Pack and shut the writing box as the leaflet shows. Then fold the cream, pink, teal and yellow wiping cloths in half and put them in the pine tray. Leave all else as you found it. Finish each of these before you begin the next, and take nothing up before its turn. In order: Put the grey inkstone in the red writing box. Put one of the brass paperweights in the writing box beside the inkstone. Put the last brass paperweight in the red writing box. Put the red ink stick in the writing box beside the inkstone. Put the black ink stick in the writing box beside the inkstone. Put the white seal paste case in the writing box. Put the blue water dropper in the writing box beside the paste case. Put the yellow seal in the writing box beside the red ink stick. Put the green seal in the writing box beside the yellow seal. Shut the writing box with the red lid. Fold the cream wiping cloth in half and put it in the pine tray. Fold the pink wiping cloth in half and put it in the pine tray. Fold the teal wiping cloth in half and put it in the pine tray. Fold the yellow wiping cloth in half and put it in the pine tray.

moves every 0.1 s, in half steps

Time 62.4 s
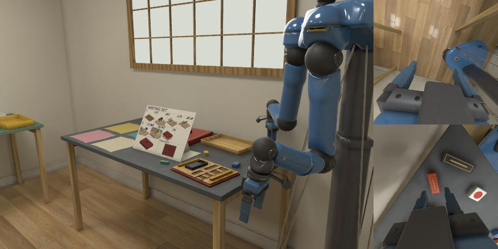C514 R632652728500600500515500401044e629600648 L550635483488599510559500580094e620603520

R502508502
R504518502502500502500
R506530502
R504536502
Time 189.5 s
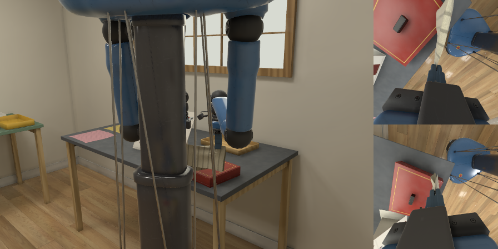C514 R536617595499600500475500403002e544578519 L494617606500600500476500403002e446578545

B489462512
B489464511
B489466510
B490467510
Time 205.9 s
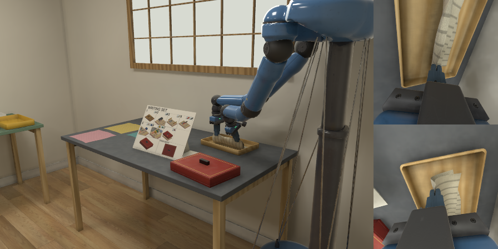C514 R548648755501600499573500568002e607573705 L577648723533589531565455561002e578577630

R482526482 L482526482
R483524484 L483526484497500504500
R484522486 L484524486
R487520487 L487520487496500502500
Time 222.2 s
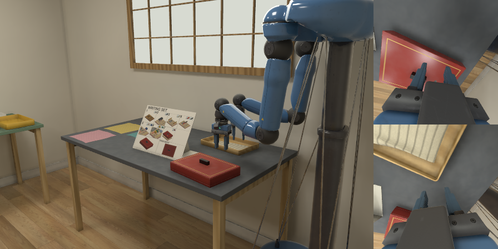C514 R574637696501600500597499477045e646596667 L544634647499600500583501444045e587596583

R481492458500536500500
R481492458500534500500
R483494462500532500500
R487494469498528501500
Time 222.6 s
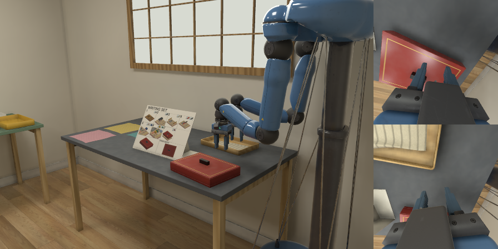C514 R570635687501600501588499452045e645596667 L544634647499600500583501444045e587596583

R491496478498518501500
R494498487500510500500
R497498495500506500500
hold
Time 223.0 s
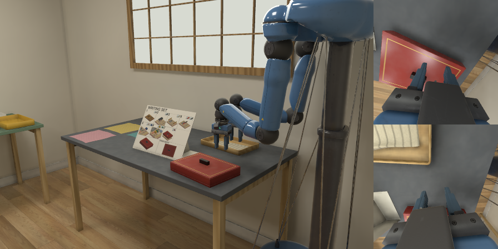C514 R569635683501600500583499444045e644596667 L544634647499600500583501444045e587596583

R500500500
hold
L500498500
R500490500e502490499 L500490500e500490500
R502474499e502474499 L500474500e500474500
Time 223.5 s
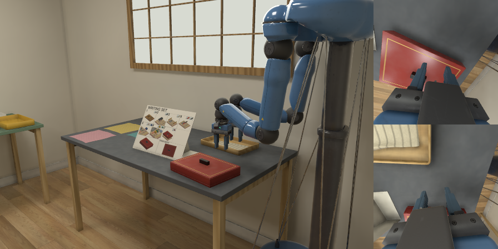C514 R569634683501600500583499444045e644595667 L544633647500600500583500444045e587595583

R502460499e500462500 L500460500e500462500
R500450500e498458501 L502450499e498458501
R500448500e498458501 L502448499e499458503
R500456500e500460500 L500456500e498460501
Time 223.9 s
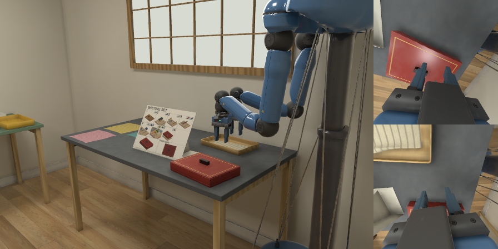C514 R569624683501600500583500444045e644586667 L544623647499600500583501444045e587586583

R500462500e500460500 L500462500e500460500
R500468500e502460499 L500470500e501460497
Re504472498 L500484500e503472496
hold
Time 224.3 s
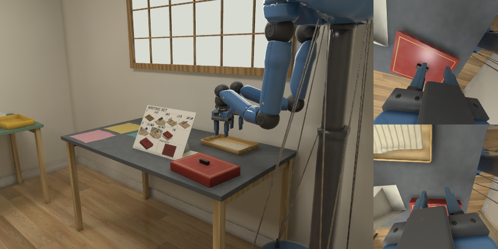C514 R569617683501600500583499444045e644578667 L544617647499600500583500444045e587578583

hold
R500498500
hold
hold
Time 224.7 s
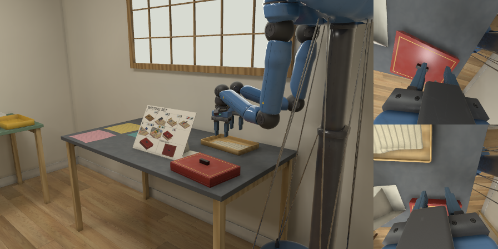C514 R569617683501600500583499444045e644578667 L544617647500600500583500444045e587578583

B498503498
B493509495
B487516490
B481523486
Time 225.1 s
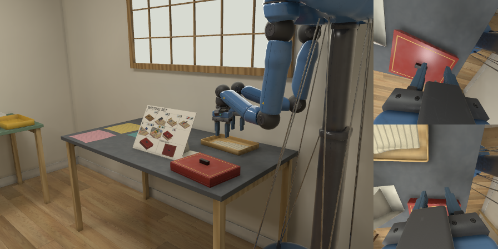C514 R571618680501600500581499442045e645578662 L545617644500600500581500442045e587578580

B477529483
B473534481
B472536479
B472536478
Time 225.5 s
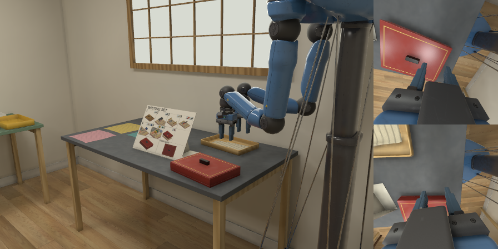C514 R576617663501600500578500437045e649578643 L549616629499600500578501437045e587578564

B473535479
B474533480
B477529482
B481524485
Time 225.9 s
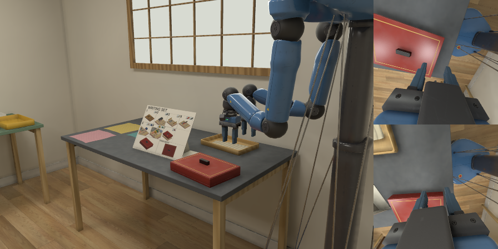C514 R581617649501600500574500433045e653578624 L551616617499600500574501433045e585578549

B486518489
B491511494
B497504497
B499502497
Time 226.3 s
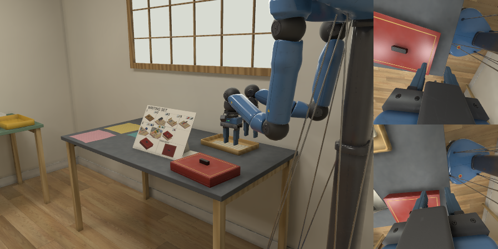C514 R582617644501600500573500431045e653578617 L551616613499600501573501431045e584578543

B498504492
B496509487
B494514482
B492518477
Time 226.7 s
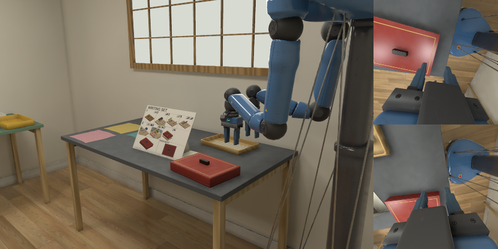C514 R584618644501600500569499428045e654578613 L552617614499600500569500428045e582578542

B491521471
B490524467
B490526462
B489529458
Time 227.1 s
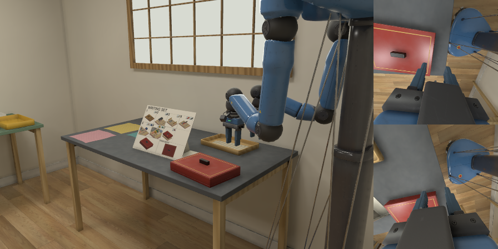C514 R588617638501600500563499422045e655578601 L554617611500600500563501422045e576578537

B488532454
B486535450
B485538446
B484541444
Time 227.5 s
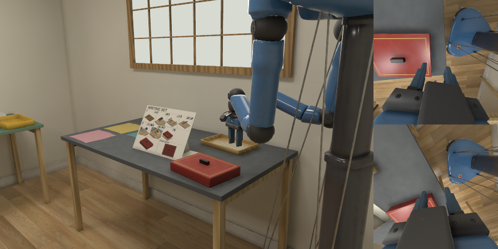C514 R595617629501600500548499412045e654578583 L556616608499600500548501412045e567578532

B484543441
B484544438
B484546435
R499500502 B483547433
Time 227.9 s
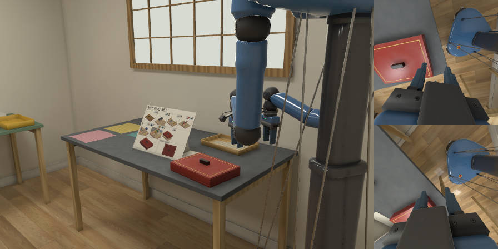C514 R600617617501600500530499405045e649578560 L558617605500600500530501405045e554578528

B482548432
B482549431
B482550430
B482550430
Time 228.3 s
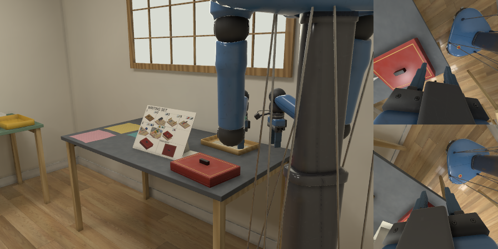C514 R603617603500600500509500400045e639578538 L559616600500600501509501400045e539578526

B481550430
B482550430
B482549431
B483548432
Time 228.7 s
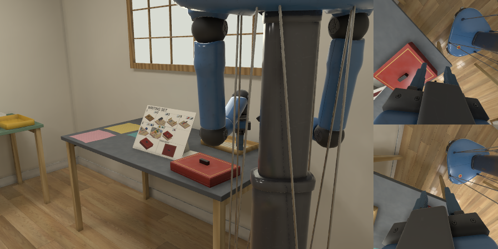C514 R602617589500600499487499401045e624578517 L559616595500600501487501401045e523578527

B483547434
B483545436
B483544438
B484542441
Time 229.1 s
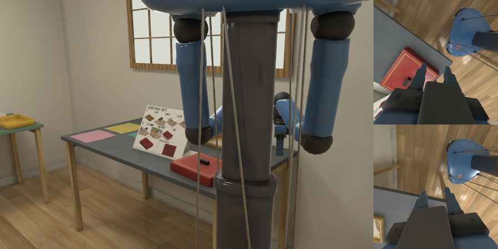C514 R600617578500600499470499405045e606578501 L558616591500600501470501405045e510578531

L500500500 B485540445
B486537448
B487534451
B488531455
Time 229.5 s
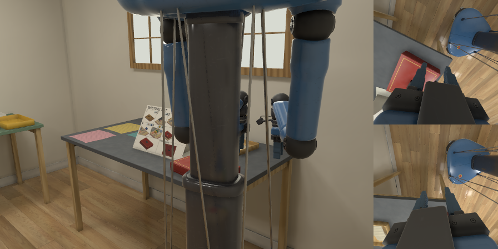C514 R595617567500600499454500411045e589578491 L557617587500600501454501411045e499578536

B489529459
B489526463
B490522468
B492519473
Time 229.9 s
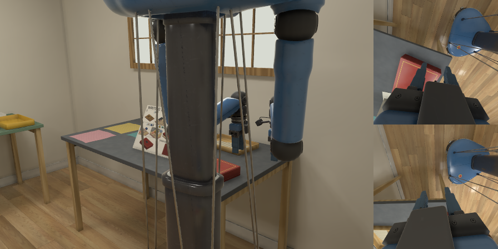C514 R591617561500600499444499417045e577578486 L555617585500600501444501417045e492578541

B494516478
B495512483
B497508488
B498504493
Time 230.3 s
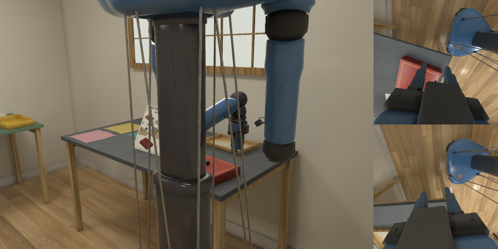C514 R590617558500600499440499420045e571578484 L555617585500600501440501420045e489578544

hold
hold
hold
hold
